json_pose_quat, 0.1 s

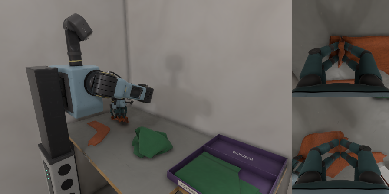R 378 101 102, 0 0 -100, -80 -60 0, 0, tips 19 -9 128, 19 7 128, -19 8 128, -19 -8 129. L 463 320 14, 0 0 -100, 0 -100 0, 2, tips 18 11 128, 19 -8 127, -19 -9 128, -19 8 128. Base. Camera -284 -859 574, 66 70 -27, 72 -69 -3
{"right": {"position": [0.378, 0.101, 0.102], "rotation": [0.001, 0.894, -0.449, 0.000], "gripper": 0.000, "thumb": [0.019, -0.009, 0.128], "index": [0.019, 0.007, 0.128], "middle": [-0.019, 0.008, 0.128], "ring": [-0.019, -0.008, 0.129]}, "left": {"position": [0.463, 0.320, 0.014], "rotation": [0.000, 1.000, -0.001, -0.002], "gripper": 0.002, "thumb": [0.018, 0.011, 0.128], "index": [0.019, -0.008, 0.127], "middle": [-0.019, -0.009, 0.128], "ring": [-0.019, 0.008, 0.128]}, "base": [0.000, 0.000, 0.000]}

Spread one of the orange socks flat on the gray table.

{"right": {"thumb": [0.019, 0.011, 0.116], "index": [0.019, -0.024, 0.105], "middle": [-0.019, -0.024, 0.105], "ring": [-0.019, 0.024, 0.105]}, "left": {"position": [0.463, 0.320, 0.013], "gripper": 0.000, "thumb": [0.018, 0.002, 0.125], "index": [0.019, 0.005, 0.122], "middle": [-0.019, 0.005, 0.122], "ring": [-0.019, -0.006, 0.122]}}
